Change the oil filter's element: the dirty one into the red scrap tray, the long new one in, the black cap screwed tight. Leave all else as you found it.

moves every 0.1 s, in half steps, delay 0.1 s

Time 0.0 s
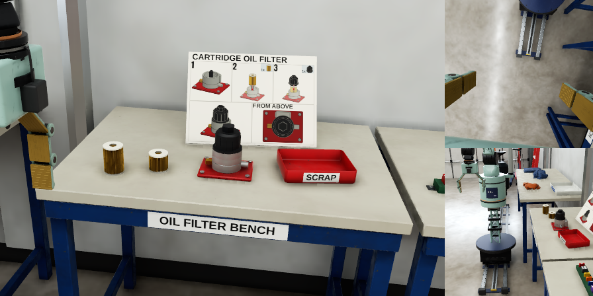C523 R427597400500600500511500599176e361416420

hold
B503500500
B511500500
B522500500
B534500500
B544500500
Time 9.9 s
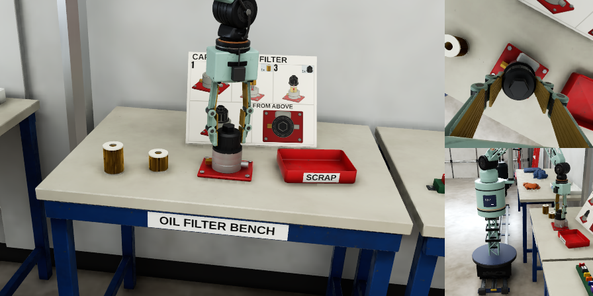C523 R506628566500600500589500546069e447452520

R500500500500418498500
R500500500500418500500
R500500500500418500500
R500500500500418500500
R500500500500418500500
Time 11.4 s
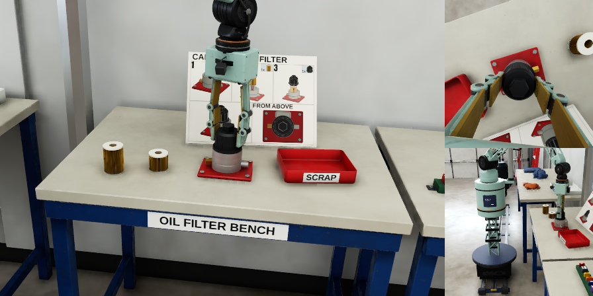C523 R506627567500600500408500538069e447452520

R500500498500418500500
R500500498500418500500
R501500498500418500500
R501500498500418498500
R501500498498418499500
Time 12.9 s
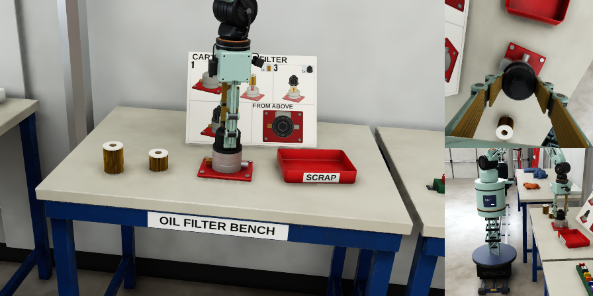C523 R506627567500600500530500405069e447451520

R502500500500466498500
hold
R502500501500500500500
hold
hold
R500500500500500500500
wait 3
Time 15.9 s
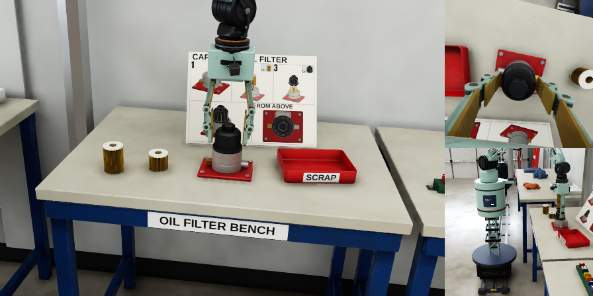C523 R506627567500600500402500520083e446451520

R500500500500582500500
R500500500500582500500
R500500500500582500500
R500500500500582500500
R500500500500580500500
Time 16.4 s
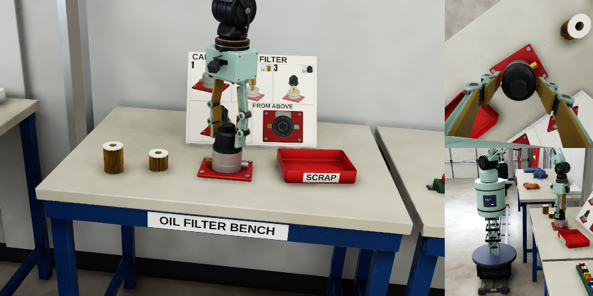C523 R506627566500600500442500582083e446451520

R500500500500580500500
R500500500500582500500
R500500500502582500500
R500500500502582500500
R500500500500582500500
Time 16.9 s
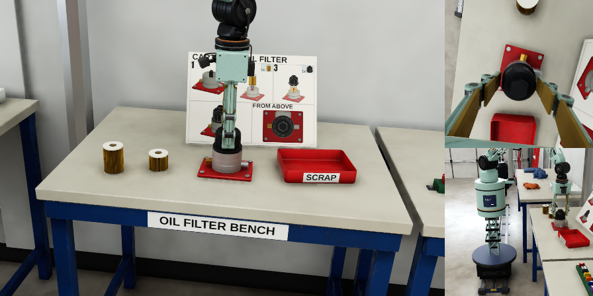C523 R506627566500600500514500599083e446451520

R500500502500582500500
R500500502500582500500
R500500500500582500500
R500500500500566500500
R500500500500534500500
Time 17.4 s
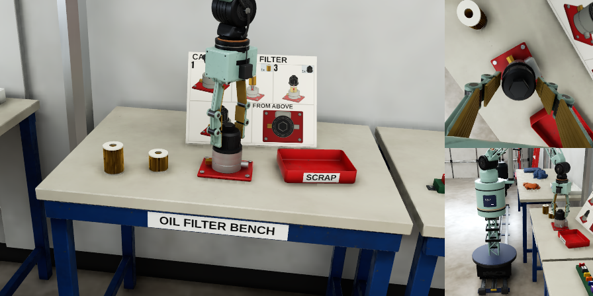C523 R506627567500600500576500565083e446451520

hold
R500500500500500500500
hold
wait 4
R502500500
hold
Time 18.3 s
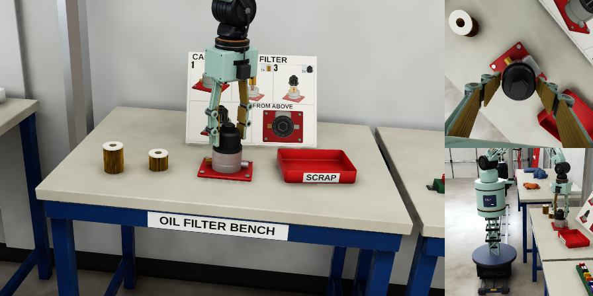C523 R506627567500600500578500562083e446451520

hold
hold
R500500500500500500475
hold
hold
hold
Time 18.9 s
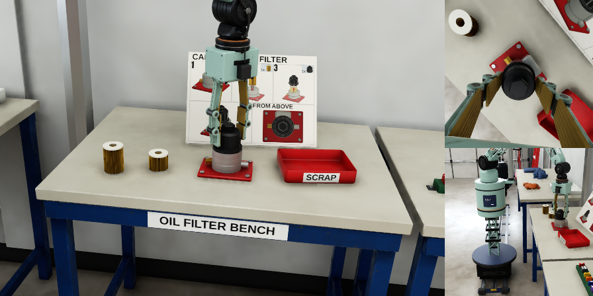C523 R506627567500600500578500562068e447451520

R500500500
hold
R500500500500484500500
R500500500500454500500
R500500500500428500500
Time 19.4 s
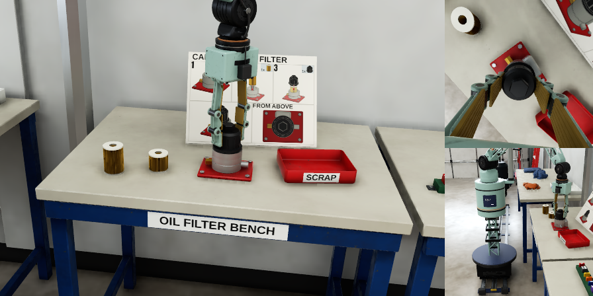C523 R506627567500600500568500573068e447451520

R500500500500418500500
R500500500500418500500
R500500500500418500500
R500500500500418500500
R500500498500418500500
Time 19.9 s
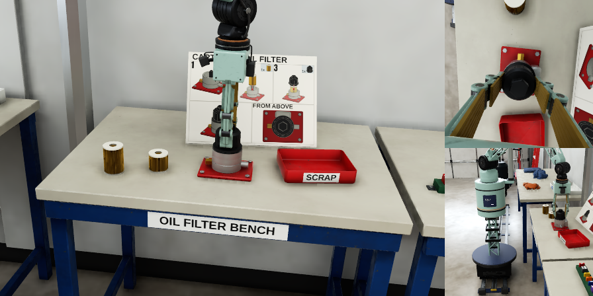C523 R506627567500600500499500600068e447451520

R500500498500420500500
R500500498500418500500
R500500498500418500500
R500500498500418500500
R500500498500418500500
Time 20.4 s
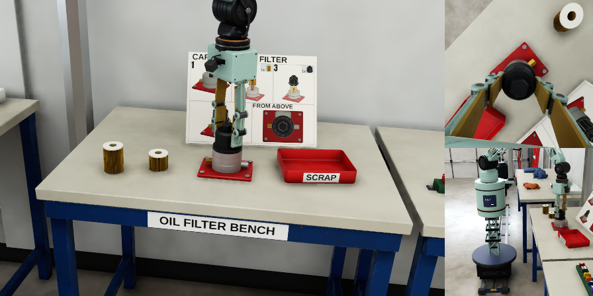C523 R506627567500600500431500572068e447451520

R500500498500418500500
R500500498500418500500
R500500498500418500500
R500500498500418500500
R500500498500418500500
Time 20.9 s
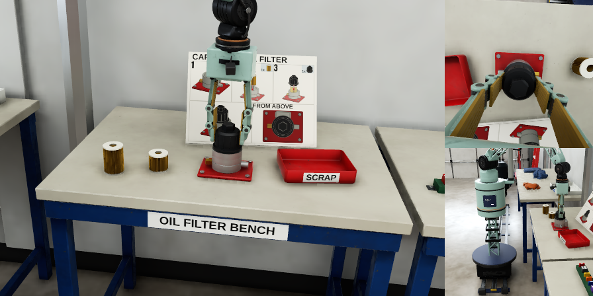C523 R506627567500600500400500505068e447451520

R501500498500418498500
R501500498500418498500
R501500498500418498500
R501500498500418498500
R501500498500418498500
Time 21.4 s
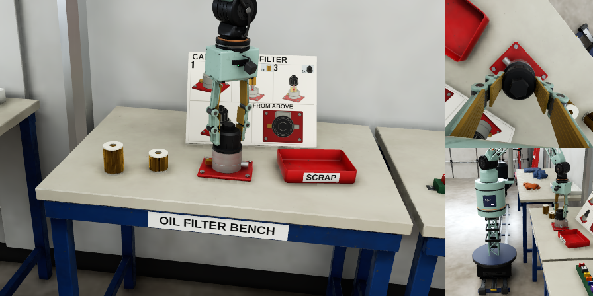C523 R506627567500600500424500435068e447451520

R501500498500418498500
R501500498500418498500
R501500498500418498500
R501500498500418498500
R502500500500418498500
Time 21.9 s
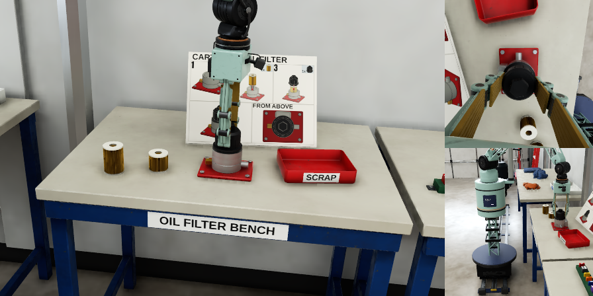C523 R506626567500600500490500401068e447451520

R502500500500418498500
R502500500500420500500
R502500500500442500500
hold
hold
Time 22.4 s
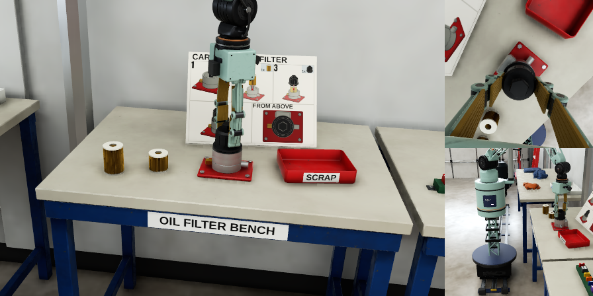C523 R506626567500600500544500410068e446451520

hold
R502500500501500498515
hold
R502500500500500500500
hold
hold
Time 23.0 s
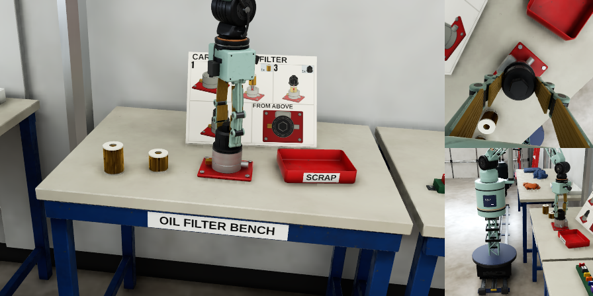C523 R506626566500600500544500410083e446451520

hold
R500500500500512500500
R500500500500542500500
R500500500500568500500
R500500500500580500500
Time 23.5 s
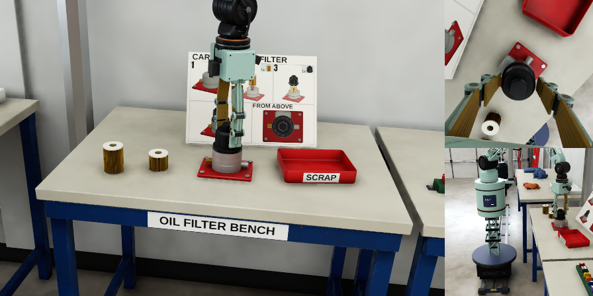C523 R506626566500600500526500403083e446451520

R500500500500582500500
R500500500500582500500
R500500500500582500500
R500500500500582500500
R500500500500582500500
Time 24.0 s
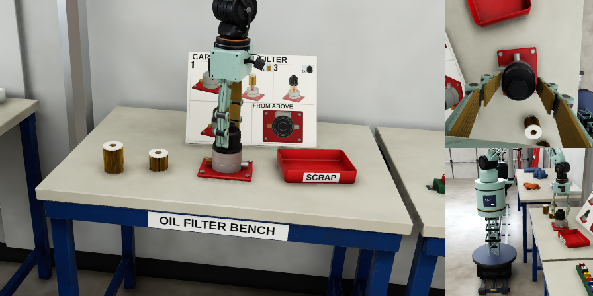C523 R506626566500600500453500412083e447451520

R500500500500582500500
R500500500500582500500
R500500500500582500500
R500500500500582500500
R500500500500582500500
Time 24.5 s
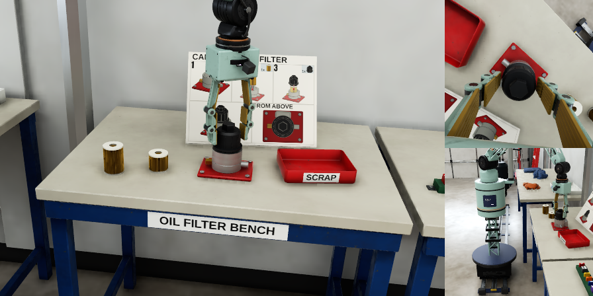C523 R506626566500600500405500469083e447451520

R500500500500582500500
R500500500500582500500
R500500500500582500500
R500500500500580500500
R500500500500580500500
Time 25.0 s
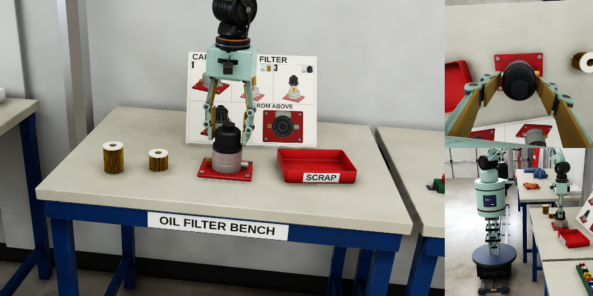C523 R506626566500600500410500543083e446451520

R500500500500582500500
R500500500500582500500
R500500500500582500500
R500500500500582500500
R500500500500582500500
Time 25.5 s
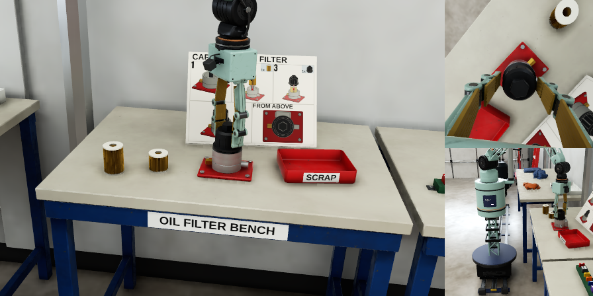C523 R506626566500600500471500596083e446451520

R500500500500582500500
R500500500500582500500
R500500500500580500500
R500500500500580500500
R500500500500582500500
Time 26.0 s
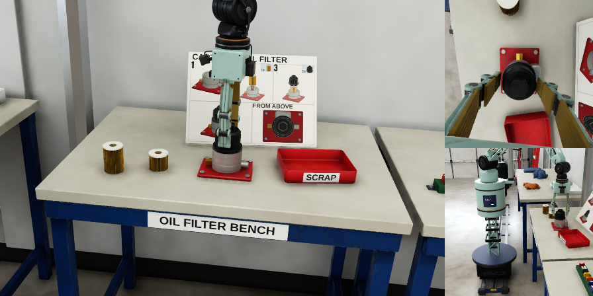C523 R506626566500600500537500593083e446451520

R500500500502582500500
R500500500502564500500
R500500500500532500500
hold
hold
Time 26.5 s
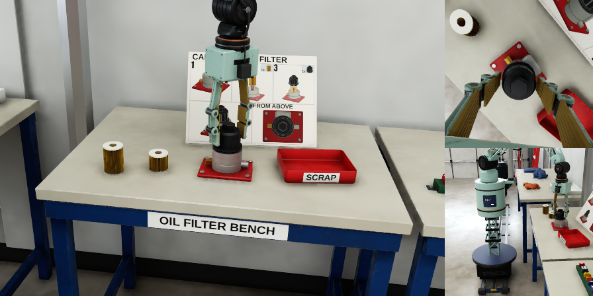C523 R506626566500600500579500562083e446451520

hold
R498500500500500500475
hold
R500500500
hold
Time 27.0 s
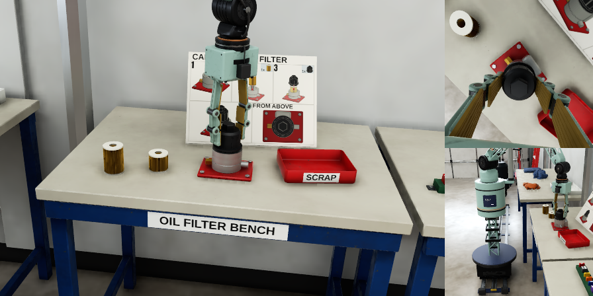C523 R506626567500600500579500562068e446451520

hold
hold
R500500500500480500500
R500500500500448500500
R500500500500426500500
R500500500500420500500
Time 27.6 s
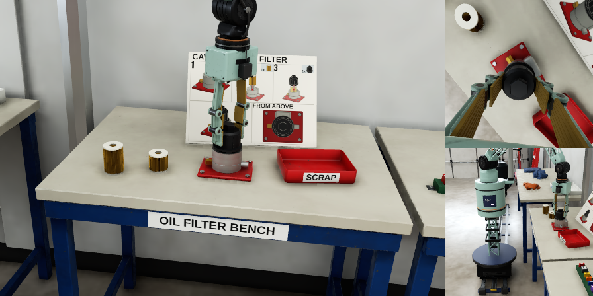C523 R506626567500600500561500579068e446451520

R500500500500418500500
R500500500500418500500
R500500500500418500500
R500500500500418500500
R500500498500418500500
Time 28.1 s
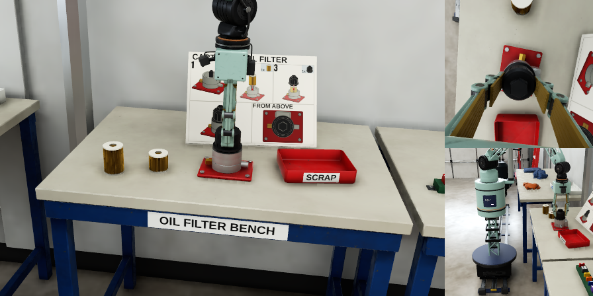C523 R506626567500600500490500600068e446451520

R500500498500418500500
R500500498500418500500
R500500498500418500500
R500500498500418500500
R500500498500418500500
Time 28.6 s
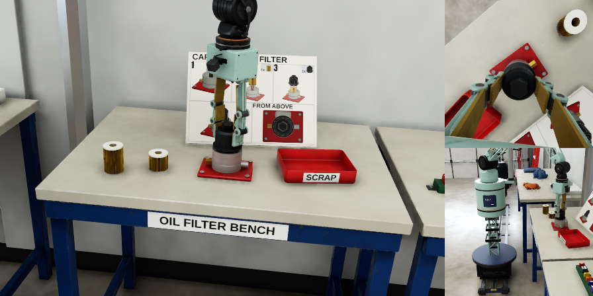C523 R506626567500600500424500566068e446451520

R500500498500418498500
R500500498500418498500
R500500498498420499500
R500500498498420499500
R500500498500418498500
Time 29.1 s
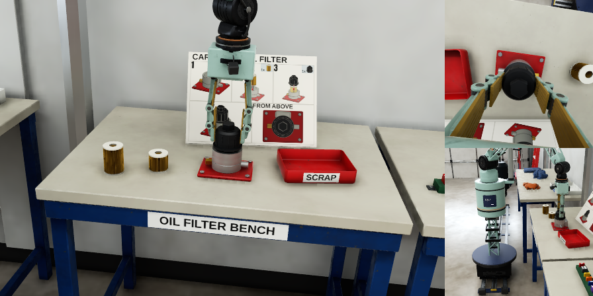C523 R506626567500600500400500496068e446451520

R500500498502418500500
R501500498500418500500
R501500498500418498500
R501500498500418498500
R500500500500418498500
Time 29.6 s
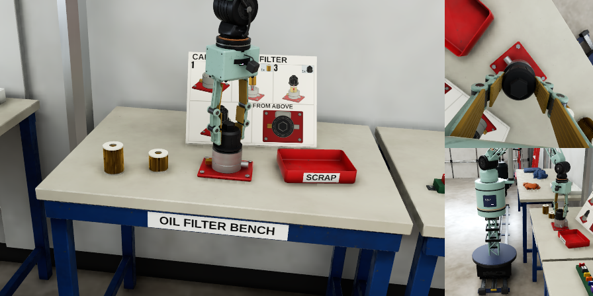C523 R506626567499600500430500429068e446451520

R500500500500418498500
R502500500500418498500
R501500498500418500500
R502500500500418500500
R502500500500418500500
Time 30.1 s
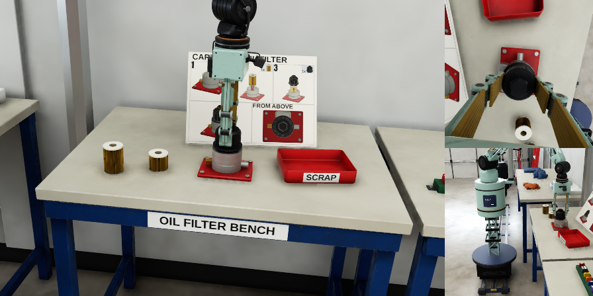C523 R506626567500600500498500400068e446451520

R502500500500420500500
R502500500500446500500
R502500500500478500500
hold
hold
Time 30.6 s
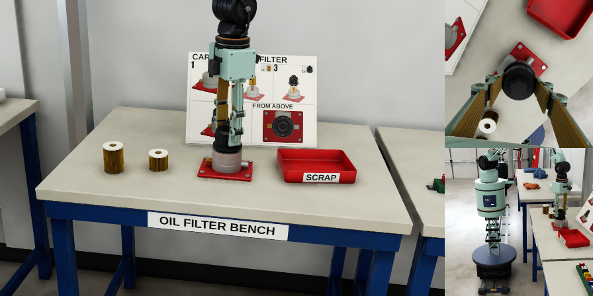C523 R506626567500600500544500410068e446451520

R502500500500502500515
hold
hold
hold
hold
R498500500500500500500
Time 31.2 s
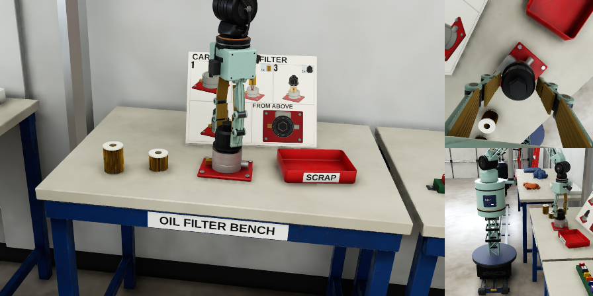C523 R506626566500600500544500410083e446451520

R500500500500512500500
R500500500500544500500
R500500500500570500500
R500502500500582500500
R500500500500582500500
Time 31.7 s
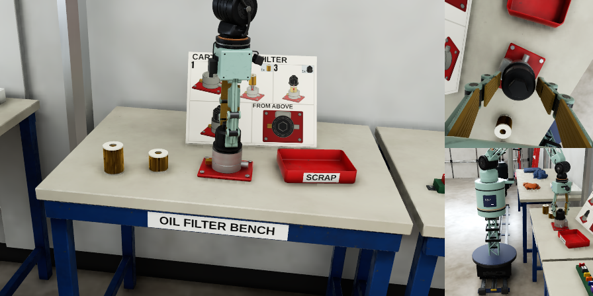C523 R506626567500600500502500400083e446451520

R500500500500582500500
R500500500500582500500
R500500500500582500500
R500500500500582500500
R500500500500582500500
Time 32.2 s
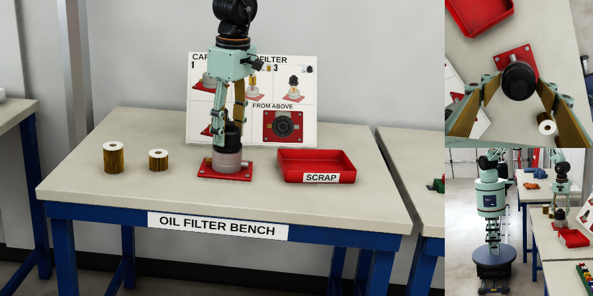C523 R506626566500600500433500426083e446451520

R500500500500582500500
R500500500500582500500
R500500500500582500500
R500500500500580500500
R500500500500580500500
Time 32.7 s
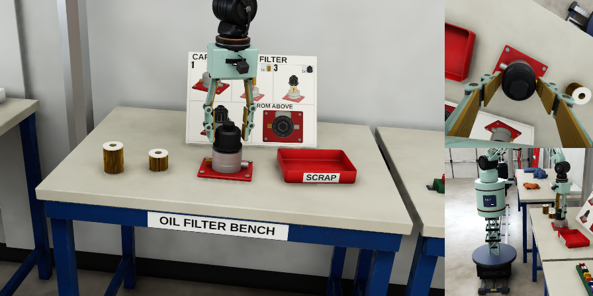C523 R506626567500600500400500492083e446451520

R500500500500582500500
R500500500500582500500
R500500500500582500500
R500500500500582500500
R500500500500582500500
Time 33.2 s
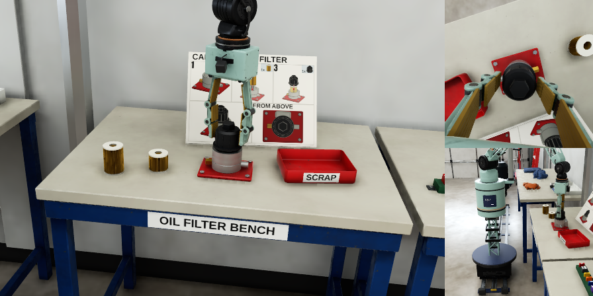C523 R506626566500600500422500563083e446451520

R500500500500582500500
R500500500500582500500
R500500500500582500500
R500500500500580500500
R500500500500580500500
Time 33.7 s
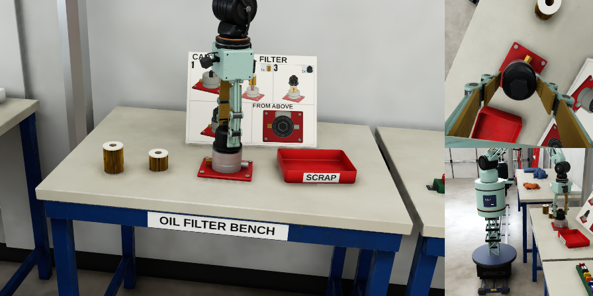C523 R506626566500600500487500599083e446451520

R500500500500582500500
R500502500500582500500
R500500500502582500500
R500500500502582500500
R500500500500582500500
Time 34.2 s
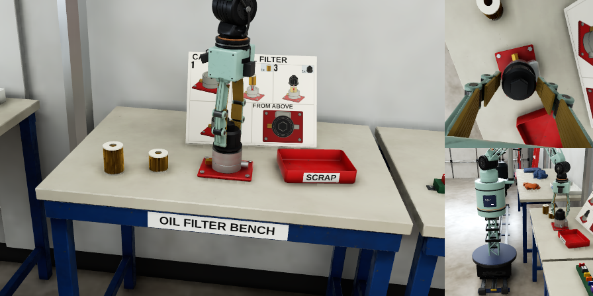C523 R506626566500600500559499581083e446450519

R500500500500560500500
R500500500500528500500
hold
hold
R500500500500498500475
